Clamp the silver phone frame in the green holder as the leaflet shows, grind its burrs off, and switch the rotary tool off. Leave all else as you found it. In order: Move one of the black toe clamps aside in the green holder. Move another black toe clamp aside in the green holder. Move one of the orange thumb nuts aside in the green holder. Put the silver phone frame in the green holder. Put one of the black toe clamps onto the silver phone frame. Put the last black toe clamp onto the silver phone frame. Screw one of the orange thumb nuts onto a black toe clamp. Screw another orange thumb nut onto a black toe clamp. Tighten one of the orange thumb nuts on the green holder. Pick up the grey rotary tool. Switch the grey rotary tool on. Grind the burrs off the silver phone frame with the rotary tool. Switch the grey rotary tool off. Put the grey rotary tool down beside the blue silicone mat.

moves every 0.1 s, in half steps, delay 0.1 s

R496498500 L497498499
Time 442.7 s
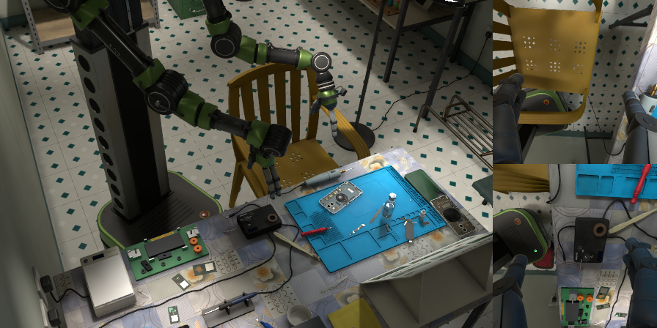C546 R516806531503600499555498416126t500425646i512574647m488574647e444731545 L576824622502600499543499410126t500575645i512426647m488426647e483751646

R496494501497500493500 L496482500500500494500
R496486501493500481500 L496458500499500486500
R494462502488500464500 L494424500499502475500
R490434502483500451500 L492398501497506465500
R483406500483506440500 L492380501498516456500
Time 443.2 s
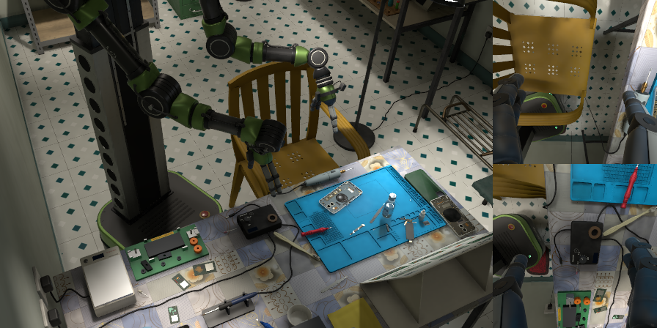C546 R517803531514599495554488417126t500425646i512574647m488574647e438736547 L577817622510599499542494409126t500575645i512426647m488426647e479752647

R478388498485514435500 L490370502499530449500
R464384491493526434500 L489366500504540445500
R444390483502536435500 L488366498507546441500
R418410472511546440500 L479370495510548442500
R393434463518554448500 L465376492508548445500
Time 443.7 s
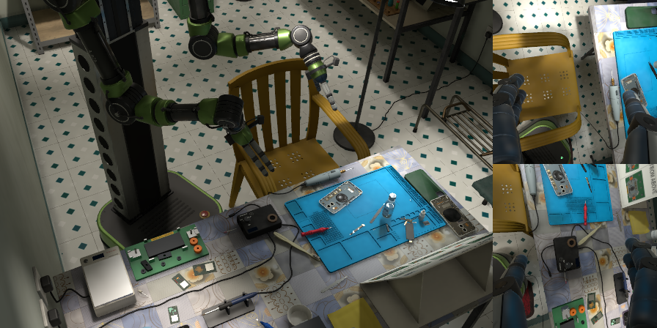C546 R511782529553583483530463412126t500425646i512574647m488574647e412750555 L576790622544589493516485402126t500575645i512426647m488426647e464754648

R378458458524558456500 L448388488509546447500
R375474455527560464500 L436402484509544451500
R383484458527558470500 L428420481507540458500
R392488461527556476500 L428434481508536465500
R407492466526550479500 L433448481505532470500
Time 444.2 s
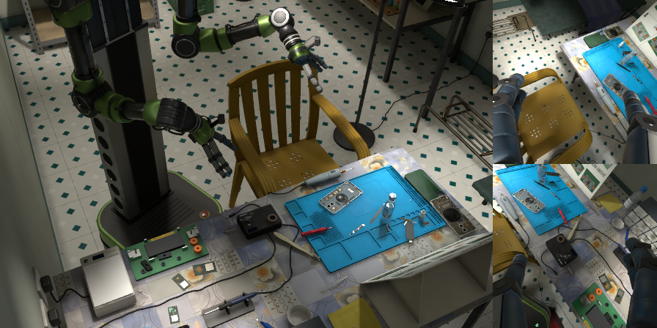C546 R488774521566570472484476404126t500425646i512574647m488574647e383754567 L565769619568570480481491402126t500575645i512426647m488426647e449754649

R419492469523546482500 L440456483504528473500
R430494476519540484500 L447464486502522478500
R441494480516534487500 L457470489502518482500
R448496484513530489500 L469478493502512488500
R460496486512524491500 L483488496
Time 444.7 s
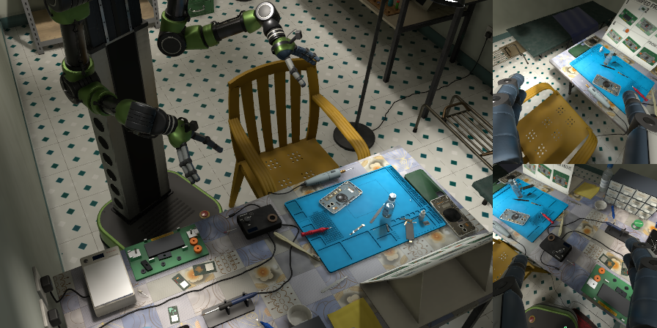C546 R472772515564567462452496412126t500425646i512574647m488574647e370752582 L554760615575558469463499407126t500575645i512426647m488426647e435751649

R473498491509518494500
R485498495
L498500501
hold
hold
hold
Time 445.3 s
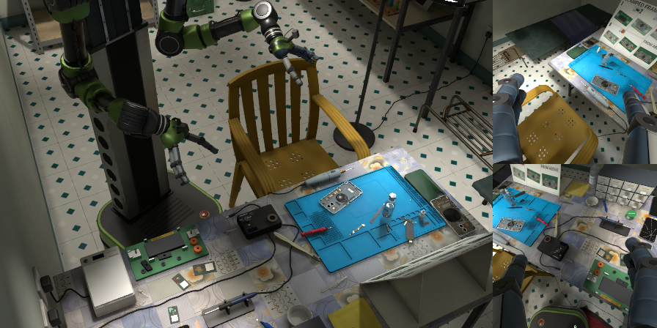C546 R468772513562567460446500416126t500425646i512574647m488574647e369751585 L553760615575558469462500408126t500575645i512426647m488426647e435751649

hold
hold
R496500501
L498498501
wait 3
B500500499
B502500490
B506500475
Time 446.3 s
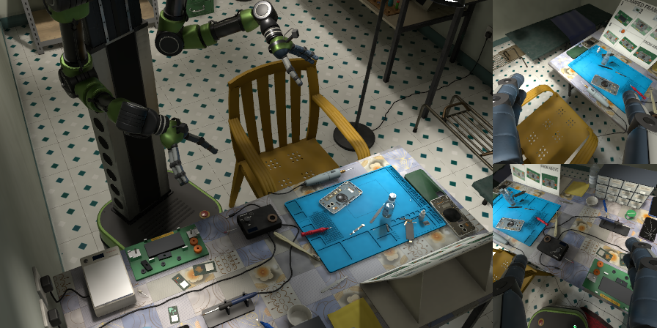C546 R468772513562567460446500416126t500425646i512574647m488574647e369751585 L553759615575558469461500408126t500575645i512426647m488426647e434751649

R500498500 B511500458
B514499445
B517499435
B518499429
B518499427
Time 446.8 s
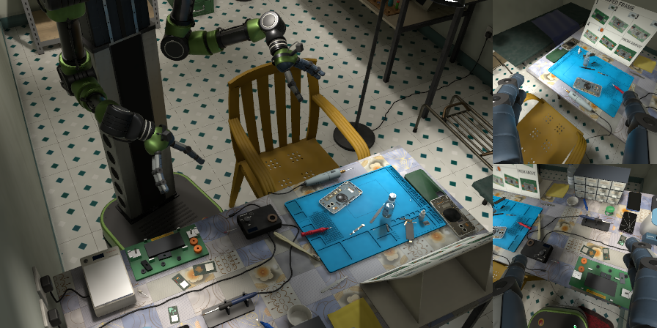C546 R455772501555567451433500425126t500425646i512574647m488574647e368751588 L554759589570558457448500415126t500575645i512426647m488426647e442751640

B517499431
B515499440
B512499452
B508499468
L498498505 B503500485
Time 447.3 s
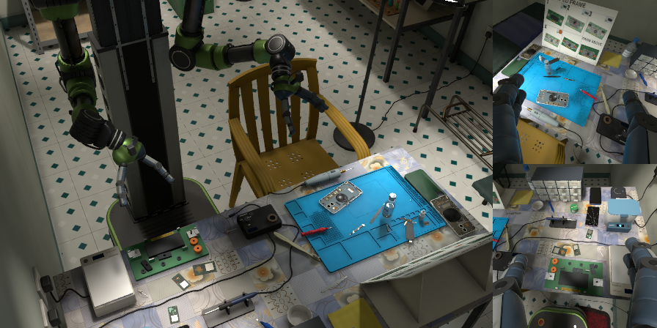C546 R432772487543567440418500442126t500425646i512574647m488574647e367751591 L549760550558558443430500429126t500575645i512426647m488426647e451751626

hold
hold
hold
hold
hold
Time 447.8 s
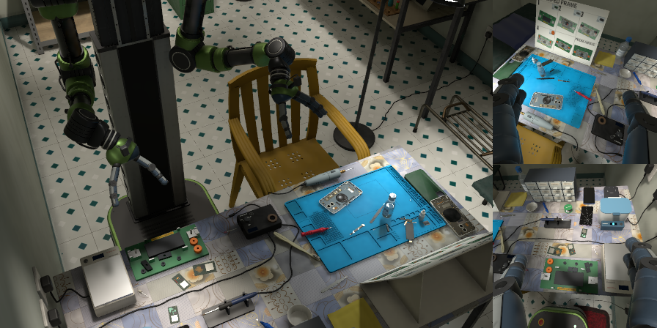C546 R429772487541567438417500444126t500425646i512574647m488574647e367751592 L547759547557558441428500431126t500575645i512426647m488426647e452751624

hold
hold
hold
R472498494497502499500t500503500i500497500m500497500 L483506496505510490500
R444500483495506498500t500505500i500495500m500495500 L466514490512520476500
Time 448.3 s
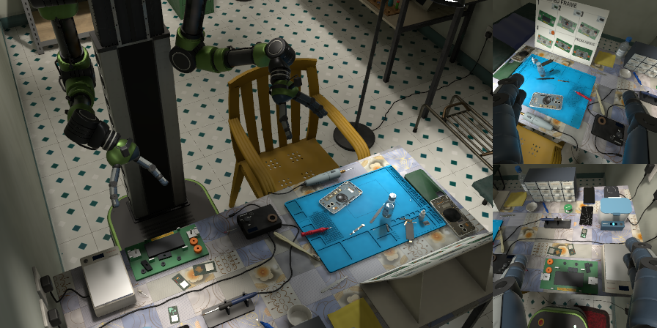C546 R429772486541567438417500444126t500425646i512574647m488574647e367751592 L547759546557558441428500431126t500575645i512426647m488426647e452751624

R417500470494508496500 L448520482516530464500
R410500469494510496500t500504500i500496500m500496500 L453516484514526469500
R430500476t500504500i500496500m500496500 L470510490509516479500
R461500488496504500500t500504500i500496500m500496500
Rt500504500i500496500m500496500
